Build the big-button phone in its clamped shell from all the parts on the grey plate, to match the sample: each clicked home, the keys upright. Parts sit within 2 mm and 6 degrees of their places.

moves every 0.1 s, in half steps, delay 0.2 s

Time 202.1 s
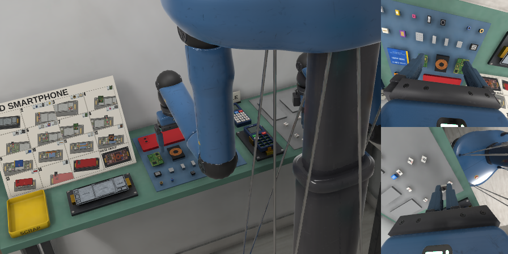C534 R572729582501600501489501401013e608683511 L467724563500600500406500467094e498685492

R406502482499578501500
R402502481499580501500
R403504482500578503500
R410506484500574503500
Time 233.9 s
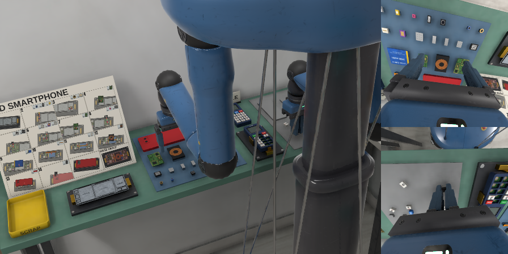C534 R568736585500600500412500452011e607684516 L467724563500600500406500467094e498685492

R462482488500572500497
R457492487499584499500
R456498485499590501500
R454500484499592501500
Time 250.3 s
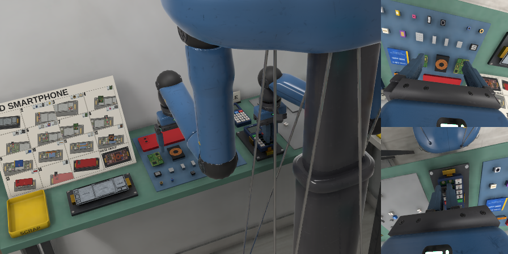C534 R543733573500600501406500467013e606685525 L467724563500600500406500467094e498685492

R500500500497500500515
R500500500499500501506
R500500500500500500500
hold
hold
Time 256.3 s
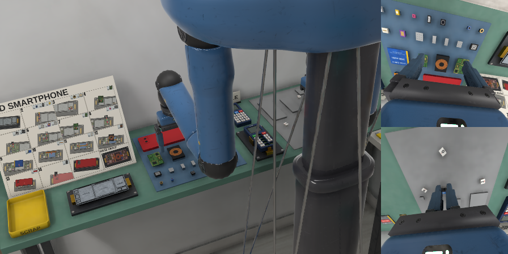C534 R587731610500600500410500457013e598685531 L467724563500600500406500467094e498685492

R451498453500400500500
R451500453499398501500
R451500453499398501500
R451500453500398500500
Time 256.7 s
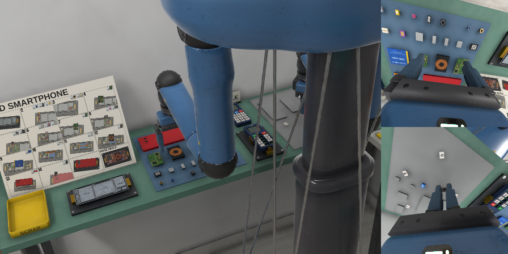C534 R577728600500600501458501409013e600685525 L467724563500600500406500467094e498685492

R451500453500398500500
R449500455499398501500
R449500455499398501500
R451500453499398501500
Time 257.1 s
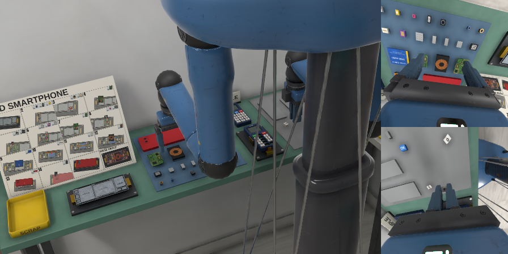C534 R566728590501600501535500406013e604685521 L467724563500600500406500467094e498685492

R451500453500398500500
R451502453500398500500
R451504453499400501500
R457506461499412501500
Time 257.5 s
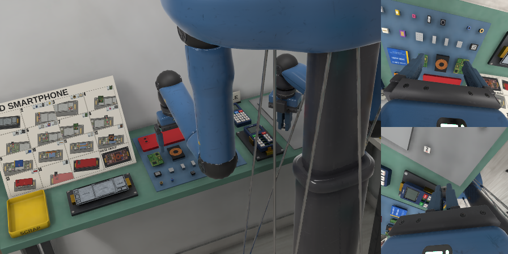C534 R555728580501600501591500459013e607684521 L467724563500600500406500467094e498685492

R465506470499430501500
R478506482499456501500
R491506492500480500500
R497504497
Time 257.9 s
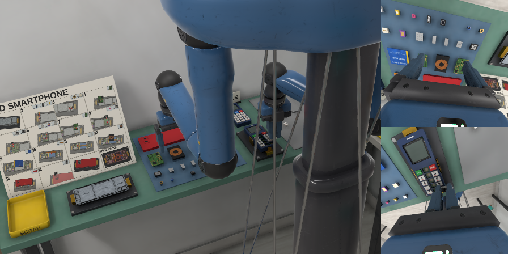C534 R545730571500600500597500525013e609684523 L467724563500600500406500467094e498685492

hold
R500500500
hold
hold
R500504500
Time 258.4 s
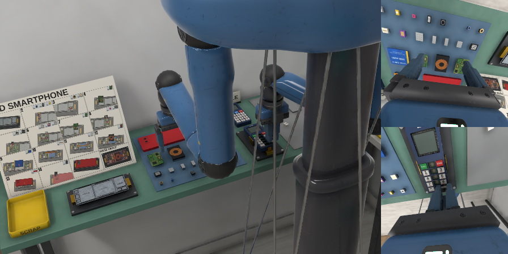C534 R544731570500600500594500533013e609684524 L467724563500600500406500467094e498685492

R500510500
R500510500
R500510500
R500510500
R500510500
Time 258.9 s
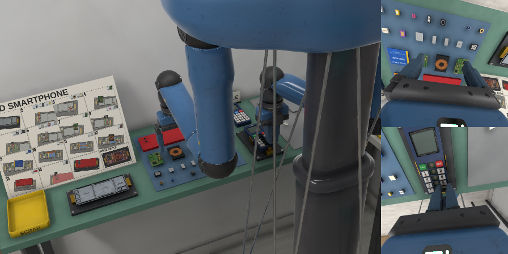C534 R544732570500600500594500533013e609684524 L467724563500600500406500467094e498685492

hold
hold
hold
R500504500
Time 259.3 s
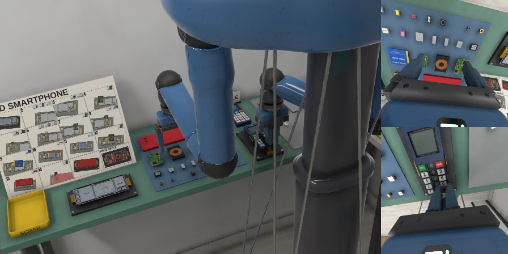C534 R544733570500600501594500533013e609684524 L467724563500600500406500467094e498685492

R500502500497500500515
R500500500499500501506
R500500500500500500500
hold
hold
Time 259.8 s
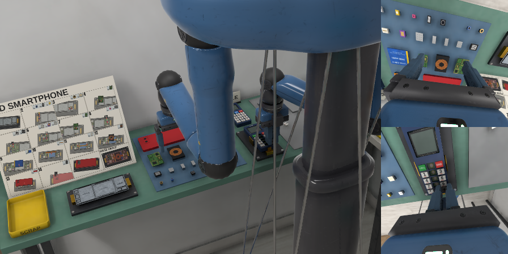C534 R544733570500600500594500533013e609684524 L467725563500600500406500467094e498685492

hold
hold
R501494499
R503490500
R513494504
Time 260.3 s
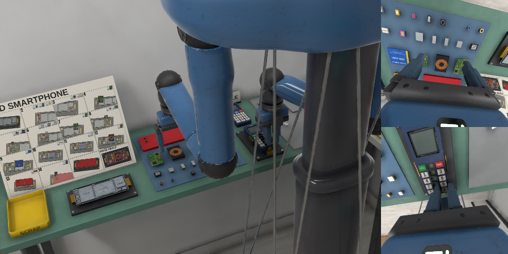C534 R544733570500600500594500533019e609684524 L467724563500600500406500467094e498685492

R524500507
R520508505
R507514501
R500510500
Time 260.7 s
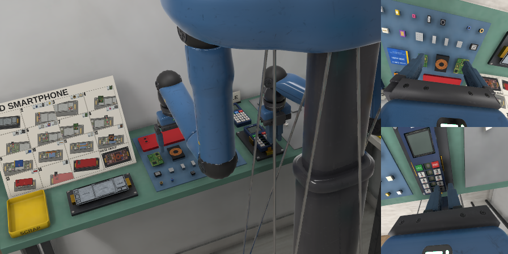C534 R547732570500600500594500533019e610684522 L467724563500600500406500467094e498685492

R500508500
hold
hold
R500498500
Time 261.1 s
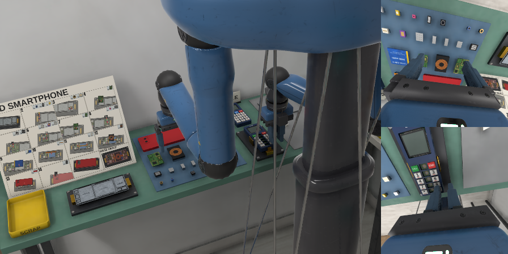C534 R548733571499600500594500533019e610684522 L467724563500600500406500467094e498685492

R501488501499502499500
R509478514500512500500
R522476526500526500504
R541482547500546500500
R557490568501566499500
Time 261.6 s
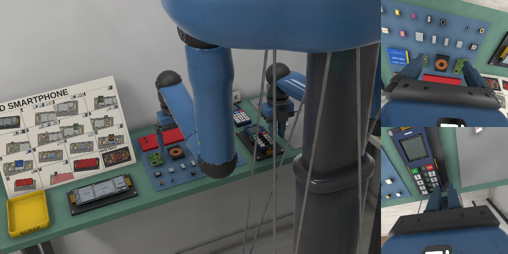C534 R549730573500600500596500527019e610684522 L467725563500600500406500467094e498685492

R566496579501576499500
R570500583500580500500
R571500585500582500500
R571502585500582497500
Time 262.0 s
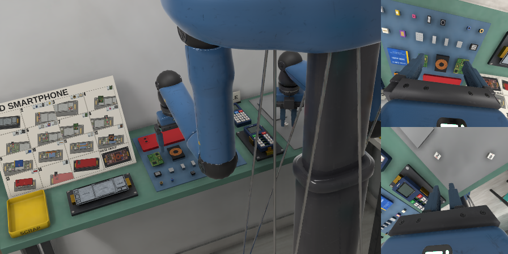C534 R562728588499600500597501477023e605685521 L467724563500600500406500467094e498685492

R571504585500582497500
R568508582500580497500
R561520572501572499500
R549530558501558499500
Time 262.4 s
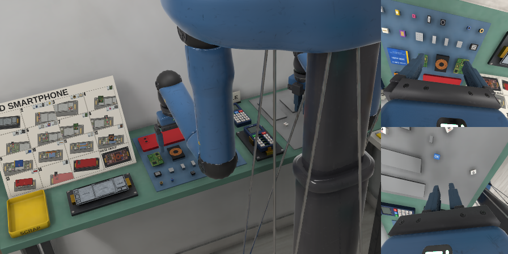C534 R577729606499600499565500424023e599685529 L467724563500600500406500467094e498685492

R532530536501536499500
R513524515501516499500
R503514503
hold
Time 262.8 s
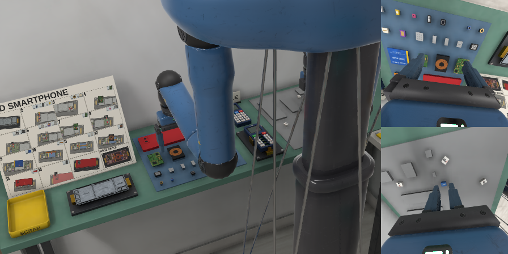C534 R587735617499600500533500406023e597685538 L467724563500600500406500467094e498685492

R500500500
hold
hold
R500510500
R500520500
